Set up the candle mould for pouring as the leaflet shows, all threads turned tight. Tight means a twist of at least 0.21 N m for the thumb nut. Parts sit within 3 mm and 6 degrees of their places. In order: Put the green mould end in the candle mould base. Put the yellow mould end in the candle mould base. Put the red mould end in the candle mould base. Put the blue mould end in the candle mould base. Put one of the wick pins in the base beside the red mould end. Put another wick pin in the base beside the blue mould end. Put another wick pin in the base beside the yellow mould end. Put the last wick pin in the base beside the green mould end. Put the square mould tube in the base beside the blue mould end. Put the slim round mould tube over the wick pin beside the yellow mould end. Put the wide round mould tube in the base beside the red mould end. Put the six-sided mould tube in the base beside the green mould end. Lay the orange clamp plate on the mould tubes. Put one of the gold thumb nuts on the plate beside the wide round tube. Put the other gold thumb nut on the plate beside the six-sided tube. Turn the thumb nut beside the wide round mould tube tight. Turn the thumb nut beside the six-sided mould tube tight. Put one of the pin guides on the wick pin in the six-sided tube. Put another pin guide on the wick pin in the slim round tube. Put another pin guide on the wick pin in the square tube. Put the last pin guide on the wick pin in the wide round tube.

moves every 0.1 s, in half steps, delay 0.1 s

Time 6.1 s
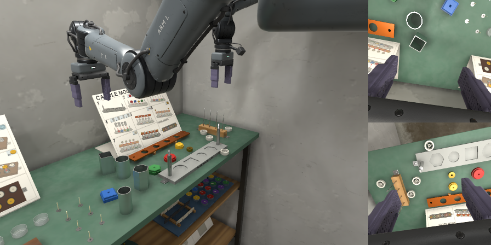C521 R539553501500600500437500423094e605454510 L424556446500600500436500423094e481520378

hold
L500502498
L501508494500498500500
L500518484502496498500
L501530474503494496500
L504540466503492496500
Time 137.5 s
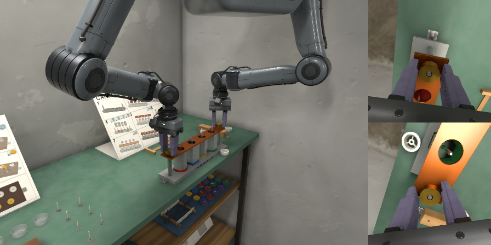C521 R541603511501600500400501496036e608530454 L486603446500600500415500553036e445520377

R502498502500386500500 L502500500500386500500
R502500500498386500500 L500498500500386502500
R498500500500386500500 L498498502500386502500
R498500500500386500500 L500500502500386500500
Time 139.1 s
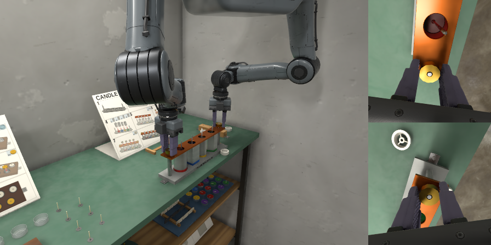C521 R541603511500600500599500485029e609532474 L486603446500600500574500432028e481520361

hold
R500500500500500500495 L498500502500500500495
hold
hold
R498500500500534500500 L498500502500532500500
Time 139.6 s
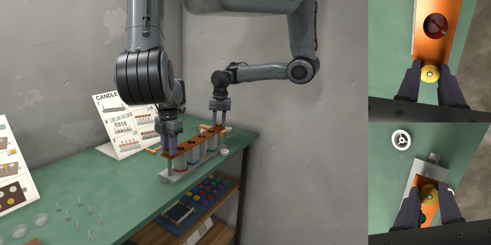C521 R541603511500600500599500485028e609532474 L486603446500600500573500432028e481520361

R498500500500570500500 L498500502500568500500
R498500500502594500500 L500500502502594500500
R500500500502608500500 L500500502502608500500e450498499
R500500500500616502500 L500500502500614500500
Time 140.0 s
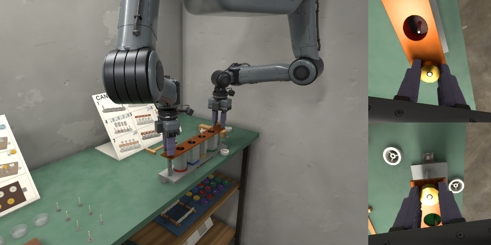C521 R541603511501600501576500436029e609532468 L486603446500600500528500404028e476519361

R498500500500618502500 L500500502500616500500
R498500500500616502500 L500500502502616500500
R498500500502616502500 L500500502500616500500
R500500500502616502500 L500500502500616500500
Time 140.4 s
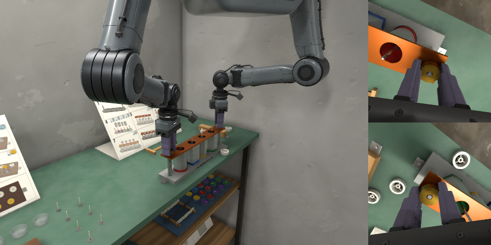C521 R541603511501600500499500400028e609531459 L486603446500600500445500416028e467519362

R500500500502618502500 L500500502502616500500e444504529
R500500500500618500500 L500500502500616500500
R500500500500616500500 L500500502500616500500
R500500500502616502500 L500500502502616500500e431498545
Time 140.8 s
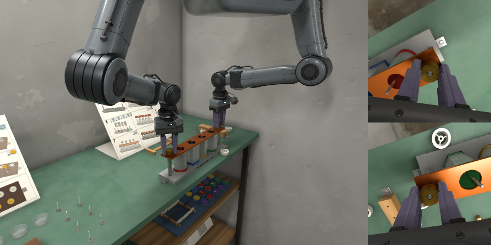C521 R541603511501600500422501438028e609531455 L486603446500600500401500488028e458521368

R500500500502618502500 L500500502500616500500
R500500500500616500500 L500500502500616500500
R500500498500616500500 L500500502500616500500
R500500498500616502500 L500500502500616500500
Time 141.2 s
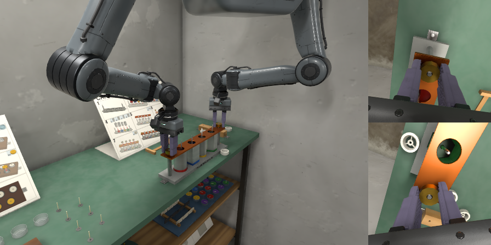C521 R541603511501600500402501521028e608530454 L486603446500600500427500568028e444521378

R500500498500616502500 L500500502500616498500
R500500498500616500500 L500500502500616500500e444482559
R500500498500616500500 L500500502500616500500
R500500498502616500500 L500500502500616500500
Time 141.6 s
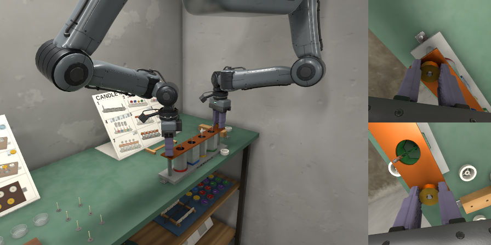C521 R541604511501600500454500589028e604531453 L486603446500600500505500600028e432518390

R500500498502608500510 L500500502500608500510
R500500498500568502508 L498500500500566500508
R500500498500524502500 L498500500500524500500
hold
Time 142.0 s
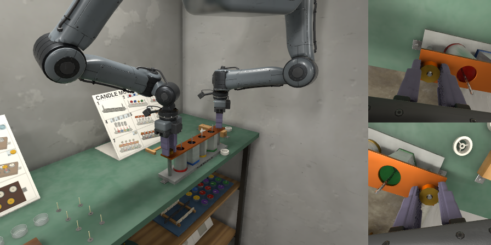C521 R541604511500600500515500599029e597532452 L486603446500600500562500578031e426515399

hold
hold
R498500502500494500500 L502500500500494500500
R500500502500466500500 L502500500500466500500
